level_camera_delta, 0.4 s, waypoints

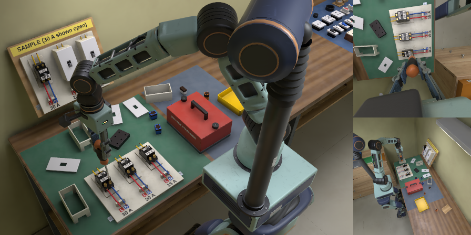R -221 896 746, 0 100 1, 73 0 -68, 32. Base. Camera 1920, 0 71 70, 100 -1 0

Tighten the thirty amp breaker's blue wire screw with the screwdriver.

R504499497499396500468
